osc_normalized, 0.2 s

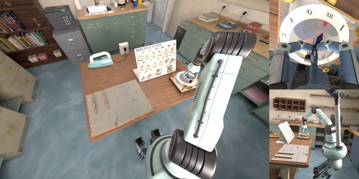R 349 -467 90, -1 0 -100, -21 -98 1, 11, tips 0 -13 132, 13 7 133, -12 7 133. Base. Head -24 55. Camera 41 181 679, 52 -23 -82, -41 -91 0

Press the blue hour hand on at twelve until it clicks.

[-0.001, 0.001, 0.007, 0.000, 0.000, 0.000, 0.87, 0.000, -0.016, -0.006, -0.016, -0.014, -0.006, -0.012, 0.003, -0.004, 0.000, 0.000, 0.000, 0.000, 0.000]
